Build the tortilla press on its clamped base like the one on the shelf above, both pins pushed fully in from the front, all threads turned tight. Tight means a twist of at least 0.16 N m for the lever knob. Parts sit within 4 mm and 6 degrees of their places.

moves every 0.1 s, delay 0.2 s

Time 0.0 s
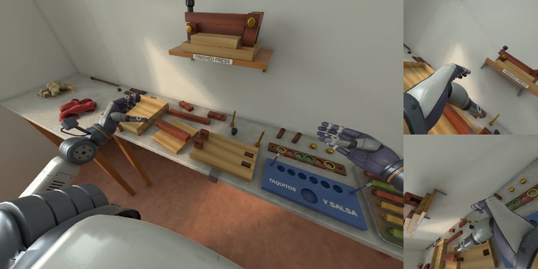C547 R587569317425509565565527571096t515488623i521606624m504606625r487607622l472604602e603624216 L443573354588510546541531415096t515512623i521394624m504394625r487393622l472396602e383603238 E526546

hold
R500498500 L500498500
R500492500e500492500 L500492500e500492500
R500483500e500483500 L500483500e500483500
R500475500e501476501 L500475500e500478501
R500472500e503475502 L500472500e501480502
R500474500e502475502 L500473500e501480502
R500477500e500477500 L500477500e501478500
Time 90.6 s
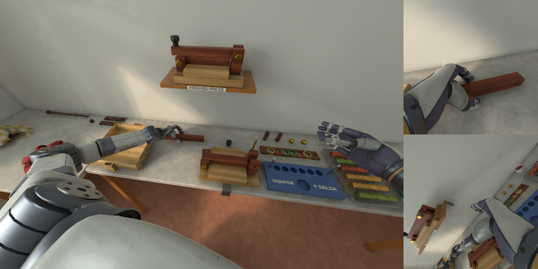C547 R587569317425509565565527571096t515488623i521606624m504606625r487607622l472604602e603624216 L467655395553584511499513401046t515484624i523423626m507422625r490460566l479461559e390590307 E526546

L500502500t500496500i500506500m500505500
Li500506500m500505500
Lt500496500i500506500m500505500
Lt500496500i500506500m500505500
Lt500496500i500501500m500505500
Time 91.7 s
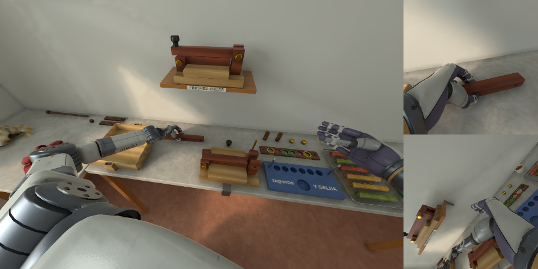C547 R587569317425509565565527571096t515488623i521606624m504606625r487607622l472604602e603624216 L467655395553584511499513401025t515474624i523435626m506434625r490460564l479460558e390590307 E526546

Lr500500497l500500498
Lr500500497l500500498
hold
L500499500r500499497l500499498
L500493500
L500481500
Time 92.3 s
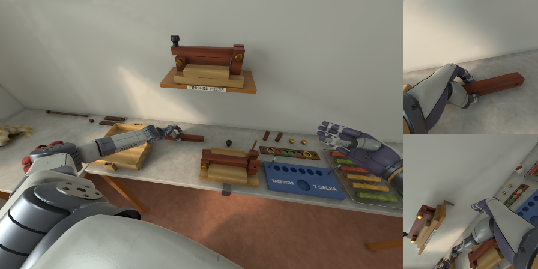C547 R587569317425509565565527571096t515488623i521606624m504606625r487607622l472604602e603624216 L467655395553584510499513401024t515474624i523435626m507435624r490460560l479460554e390590307 E526546

L500468500t504468488i498518494m499514495r500499498l500499498
L504460496t503473491i499515495m499512496
L510459491t503470489i498517494m499514495
L521464484t504466486i497519493m498516493r500499499e495487500
L531473476500501500500t504464486
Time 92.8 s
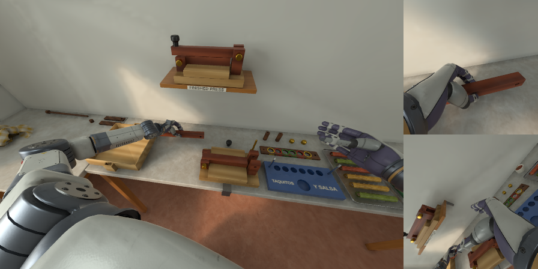C547 R587569317425509565565527571096t515488623i521606624m504606625r487607622l472604602e603623216 L468643394554584510499513401024t515474624i524435626m507434625r490458557l478458551e387583306 E526546

L538479470r499499499
L541484466i498520493m500516493
L543485465499501500500
L542485466499502500500
L542485467e518519509
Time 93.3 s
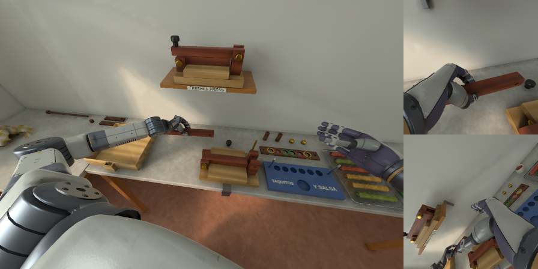C547 R587569317425509565565527571096t515488623i521606624m504606625r487607622l472604602e603624216 L482632382554584510498513401024t515474624i523435626m506435625r490457556l478458551e387585307 E526546

L542485466e522521510
L543486465500501500500e527524511
L543485466e531526512
L542486466500502500500
L542486466t506464485i497519493
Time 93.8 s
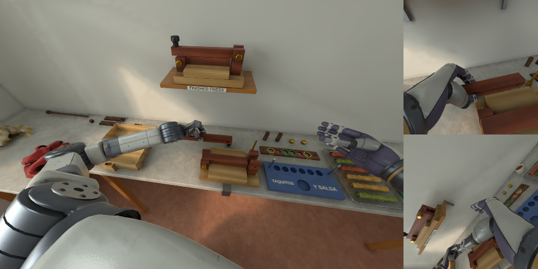C547 R587569317425509565565527571096t515488623i521606624m504606625r487607622l472604602e603624216 L503625365554584509497512401024t514474624i524436625m506435625r489457556l478458551e397595311 E526546

L541487467499501500500
L539488469499501500500
L532495474e536515508
L522505482
L512512490500501500500
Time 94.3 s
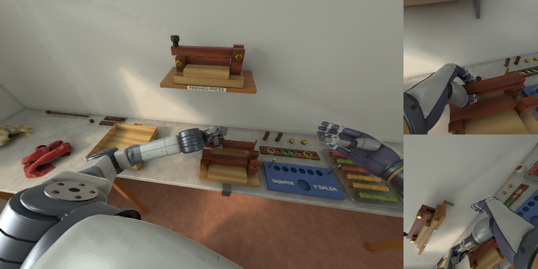C547 R587569317425509565565527571096t515488623i521606624m504606625r487607622l472604602e603624216 L525618347554584507495512401024t515474624i524435625m506435625r489457556l478458551e420609317 E526546

L504515495
L500512498
hold
hold
hold
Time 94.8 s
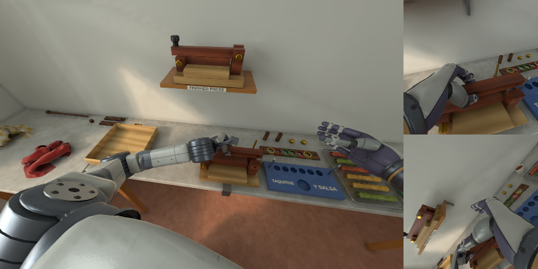C547 R587569317425509565565527571096t515488623i521606624m504606625r487607622l472604602e603624216 L530623343554584506494511401024t515474624i524435625m506435625r489457556l478458551e423612315 E526546

hold
hold
hold
L500499501
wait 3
L500500499500500501500
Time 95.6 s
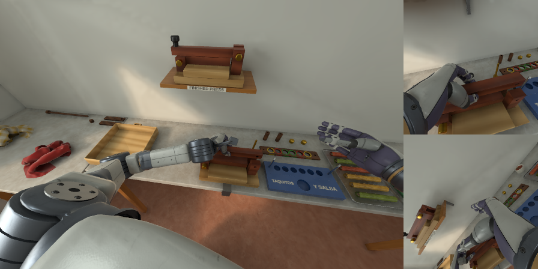C547 R587569317425509565565527571096t515488623i521606624m504606625r487607622l472604602e603624216 L530623344554584506494511401024t515474624i524435625m506435625r489457556l478458551e423612315 E526546

L500502499
L500503500499499502500
L500505500498499502500
L500506500
L500508500
L500508500
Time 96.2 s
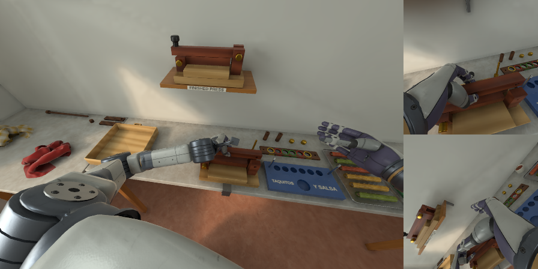C547 R587569317425509565565527571096t515488623i521606624m504606625r487607622l472604602e603624216 L530625343552585505494510401024t515474624i524435625m506435625r489457556l478458551e424612315 E526546

L500506500
L500504499
hold
hold
L500499500
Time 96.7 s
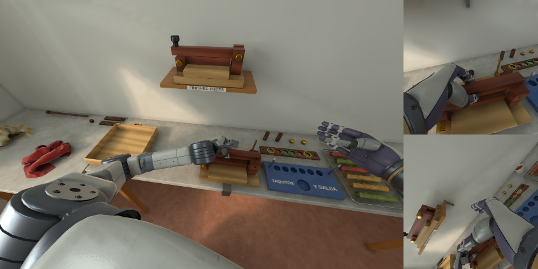C547 R587569317425509565565527571096t515488623i521606624m504606625r487607622l472604602e603624216 L530628343552585505494510401024t515474624i524435625m506435625r489457556l478458551e423613314 E526546

hold
L500502500
L500507500
L500512500
L500513500
L500511500
